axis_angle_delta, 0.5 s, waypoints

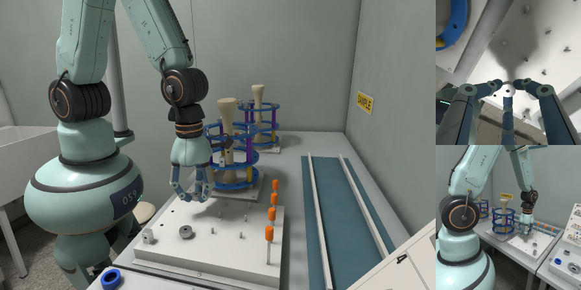R 351 -80 54, 0 0 -100, 11 -99 0, 21, tips 0 -20 146, 16 9 146, -16 8 146. Base. Camera 560 -535 349, -29 90 -33, 96 29 -6

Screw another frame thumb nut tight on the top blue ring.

position: 7.7 11.7 13.2; rotation: -0.03 0.05 1.00 5.1; gripper: 0.7; thumb: 0.0 0.8 -0.3; index: -1.2 -0.8 -0.6; middle: 1.4 -0.6 -0.7
base: 0.0 0.0 0.0
